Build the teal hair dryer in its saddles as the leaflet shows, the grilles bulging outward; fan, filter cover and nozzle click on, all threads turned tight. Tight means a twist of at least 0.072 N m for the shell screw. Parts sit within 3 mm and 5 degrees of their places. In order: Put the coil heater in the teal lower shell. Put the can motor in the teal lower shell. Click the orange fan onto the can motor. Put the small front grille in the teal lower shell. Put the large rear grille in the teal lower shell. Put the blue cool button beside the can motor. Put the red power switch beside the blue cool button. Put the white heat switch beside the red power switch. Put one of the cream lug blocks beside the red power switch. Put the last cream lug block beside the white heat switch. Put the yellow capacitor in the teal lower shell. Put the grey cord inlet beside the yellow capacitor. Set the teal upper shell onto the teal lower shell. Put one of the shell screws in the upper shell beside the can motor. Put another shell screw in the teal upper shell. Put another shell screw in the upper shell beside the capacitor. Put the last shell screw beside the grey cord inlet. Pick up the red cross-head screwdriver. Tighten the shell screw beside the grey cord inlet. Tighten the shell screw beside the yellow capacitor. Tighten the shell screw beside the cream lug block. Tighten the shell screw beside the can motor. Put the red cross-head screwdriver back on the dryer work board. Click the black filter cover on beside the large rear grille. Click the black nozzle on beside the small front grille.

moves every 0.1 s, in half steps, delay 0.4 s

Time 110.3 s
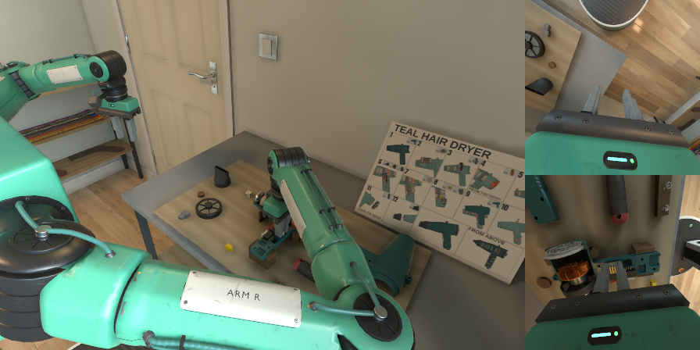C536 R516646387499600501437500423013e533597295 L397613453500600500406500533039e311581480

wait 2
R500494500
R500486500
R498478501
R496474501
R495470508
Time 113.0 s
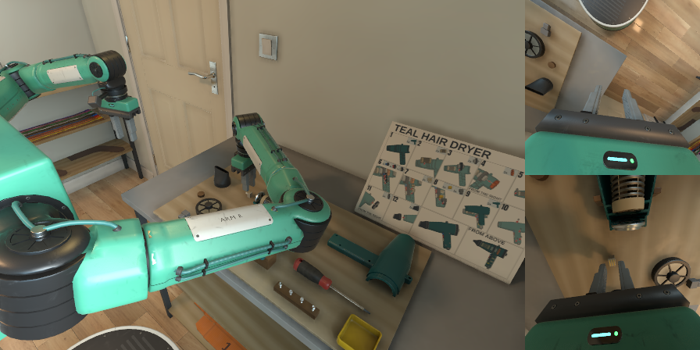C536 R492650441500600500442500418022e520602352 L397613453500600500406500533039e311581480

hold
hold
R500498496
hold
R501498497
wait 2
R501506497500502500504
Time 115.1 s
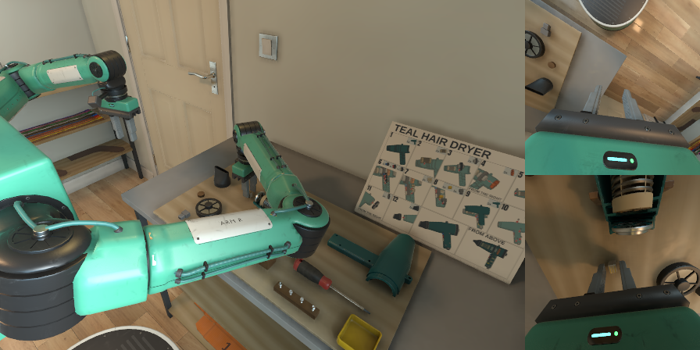C536 R493656440500600500442500419026e520605352 L397613453500600500406500533039e311581480

hold
hold
hold
R499498498501500502496
R499498498501500502504
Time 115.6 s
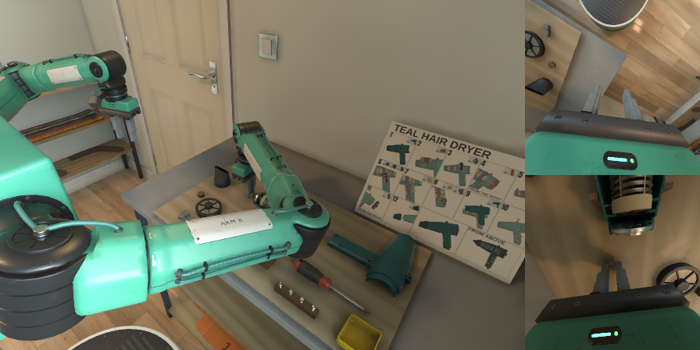C536 R493656440500600500442500419014e520605351 L397613453500600500406500533039e311581480

R499500498500500500500
hold
hold
hold
hold
R501490497
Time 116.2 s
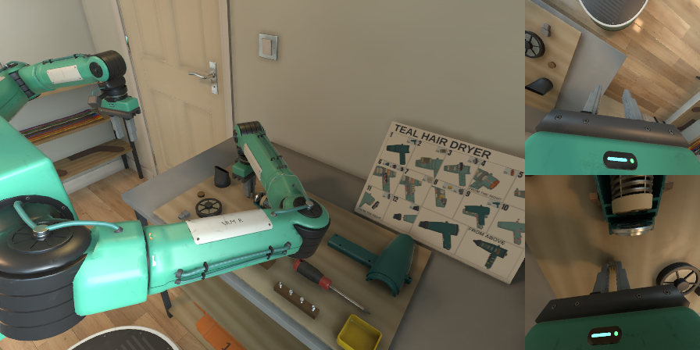C536 R493656440500600500442500419013e520605351 L397613453500600500406500533039e311581480

R501482497
R501476497e503482503
R500472496
R503456486
R507442474
R515432454500502500500
R520430435500504500500
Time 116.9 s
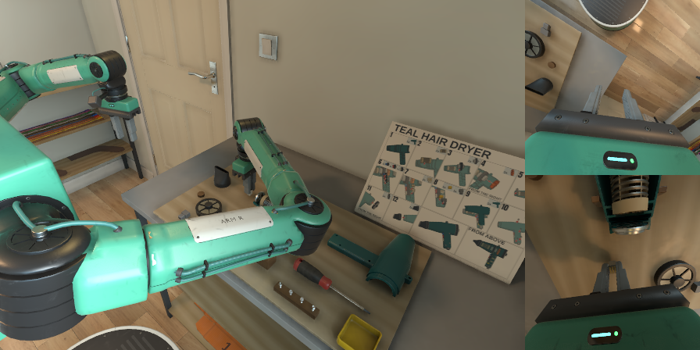C536 R493652440500600500442500419013e520603352 L397613453500600500406500533039e311581480

R524440416
R528452404500502500500
R532466396500502500500
R535474393500504500500e527484400
R534486391
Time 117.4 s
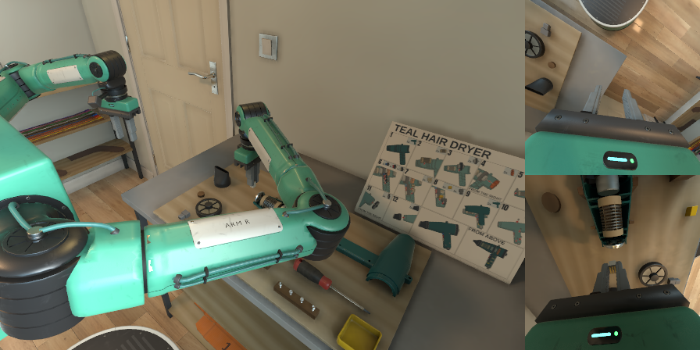C536 R496636428500600501440501420013e526597343 L397613453500600500406500533039e311581480

R532496392499502503500
R529514401499504503500
R525530414
R520540433499502498500
R513540455
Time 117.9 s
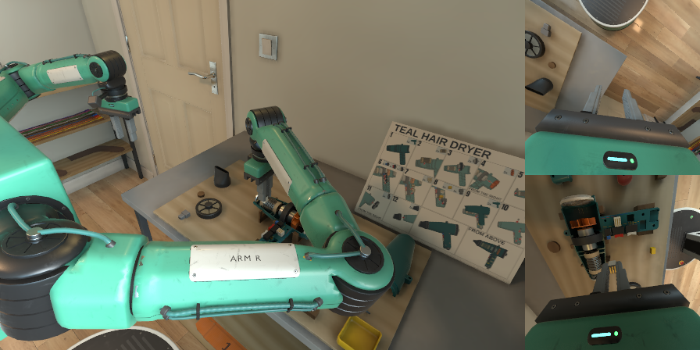C536 R505629400501600502439502421013e534592316 L397613453500600500406500533039e311581480

R506532476
R501522491
hold
hold
R497498499
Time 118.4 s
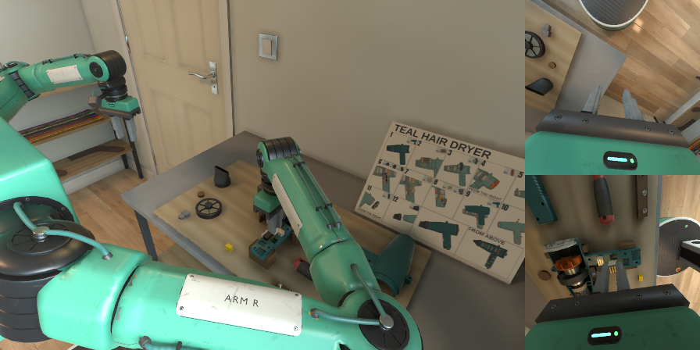C536 R511638381501600501437502423013e534594292 L397613453500600500406500533039e311581480

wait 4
R498498501
hold
hold
hold
R499500498501502502500
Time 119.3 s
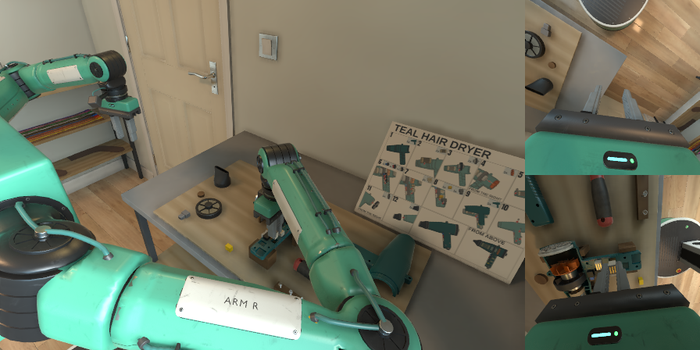C536 R511640381501600501437501423013e533595291 L397613453500600500406500533039e311581480

R499504498
R499508498501502502500
R499510498
R497510499
R497510499
R499508498
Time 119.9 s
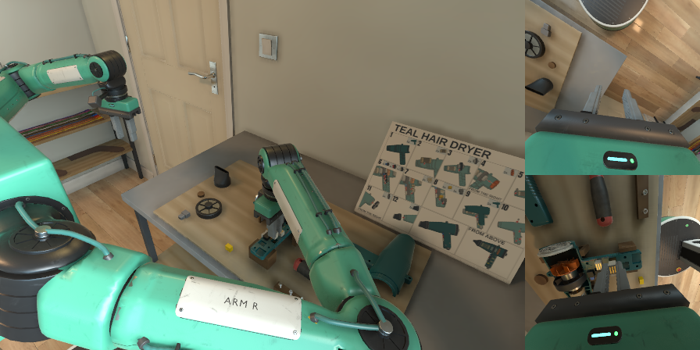C536 R511641381500600502436501423013e533596291 L397613453500600500406500533039e311581480

R499508498
R499508498
R499508498
R497506499
hold
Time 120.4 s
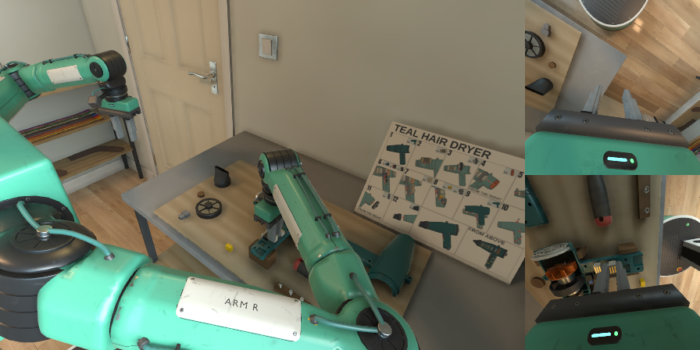C536 R511644381499600502436501423013e533597291 L397613453500600500406500533039e311581480

R497502499
hold
hold
R499498498
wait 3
R497498499500500500510
R497498499500500500505
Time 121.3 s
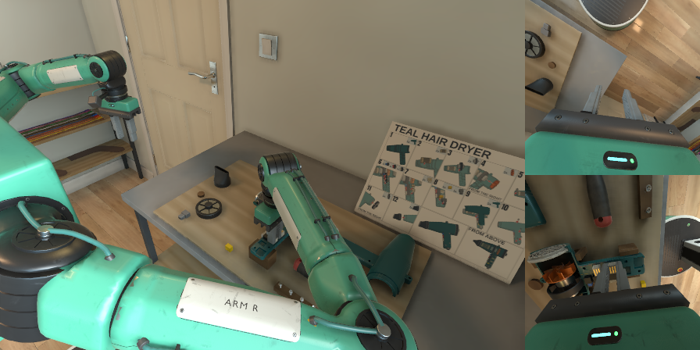C536 R511646381499600502436501423013e533597290 L397613453500600500406500533039e311581480

hold
hold
R500496500
R500486500
R497478499
R496478500500504500500
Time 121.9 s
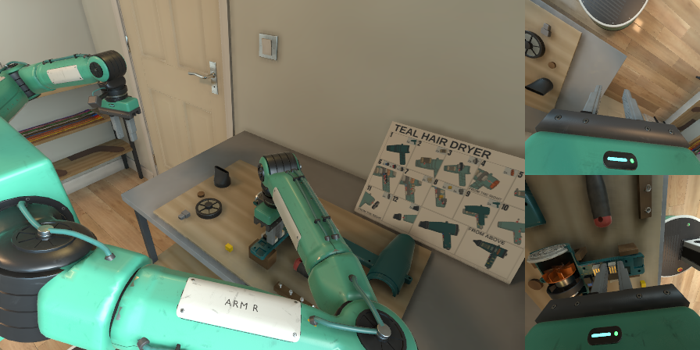C536 R511646381499600502436501423018e533597290 L397613453500600500406500533039e311581480

R491480499499514498500
R480478499499528498500
R470478500500542500500
R460484502500556500500
R455492504500566500500
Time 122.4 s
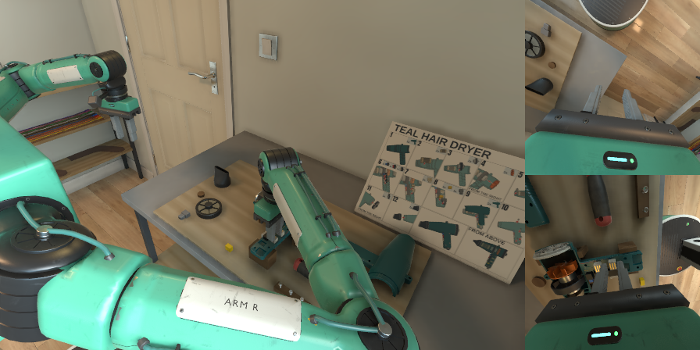C536 R510642381499600502435501424018e533596291 L397613453500600500406500533039e311581480

R452502503500570500500
R449510502500574500500e500510528
R449514502498574501500e500510530
R449518502498574501500
R451526501500574500500
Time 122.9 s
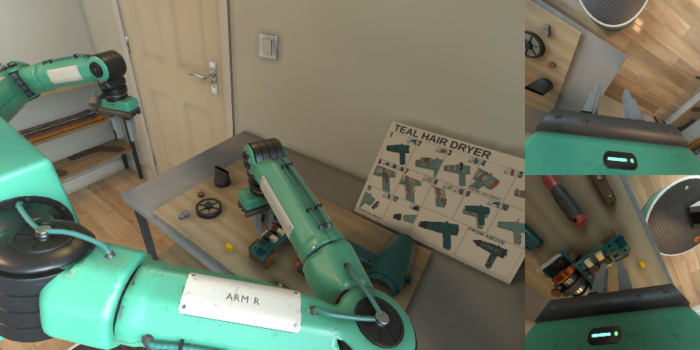C536 R502638382500600501408501460018e533597295 L397613453500600500406500533039e311581480

R454530502500570500500
R458532501500562500500
R466530500500552500500
R475524501501536502500
R485516499501520502500
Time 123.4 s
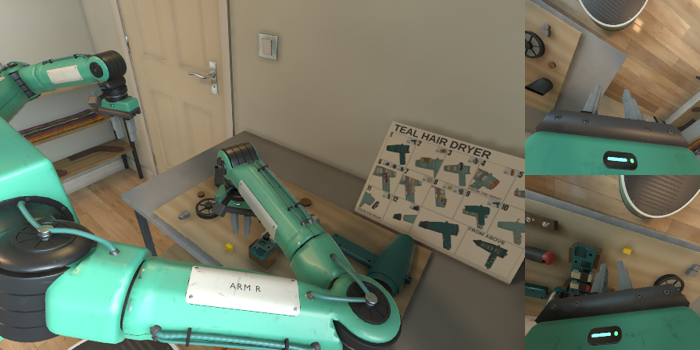C536 R488643383501600500404501529018e533601303 L397613453500600500406500533039e311581480

R495508498500508500500
hold
hold
R499498498500500500512
hold
